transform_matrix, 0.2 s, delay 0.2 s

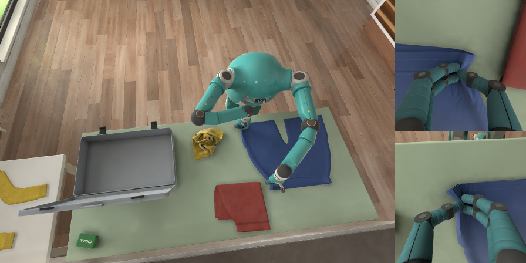R 308 -84 15, 0 5 -100, -15 99 5, 0, tips 0 -5 137, 12 10 142, -12 10 142. L 685 87 14, 8 8 -99, 17 -98 -7, 0, tips 0 3 136, 12 -9 141, -12 -9 141. Base. Camera 918 -380 1269, -42 -1 -91, -3 100 0
right matrix: -0.988 -0.153 -0.004 0.308 -0.153 0.987 0.047 -0.084 -0.003 0.047 -0.999 0.015; gripper: 0.000; thumb: 0.000 -0.005 0.137; index: 0.012 0.010 0.142; middle: -0.012 0.010 0.142
left matrix: 0.983 0.166 0.084 0.685 0.159 -0.984 0.080 0.087 0.095 -0.065 -0.993 0.014; gripper: 0.000; thumb: 0.000 0.003 0.136; index: 0.012 -0.009 0.141; middle: -0.012 -0.009 0.141
base: 0.000 0.000 0.000

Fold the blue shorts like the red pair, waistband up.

right matrix: -0.988 -0.152 -0.004 0.309 -0.152 0.987 0.047 -0.081 -0.003 0.047 -0.999 0.012; thumb: 0.000 -0.005 0.140; index: 0.012 0.008 0.143; middle: -0.012 0.008 0.143
left matrix: 0.982 0.166 0.085 0.685 0.159 -0.984 0.080 0.091 0.097 -0.065 -0.993 0.011; thumb: 0.000 0.007 0.142; index: 0.012 -0.008 0.144; middle: -0.012 -0.008 0.143
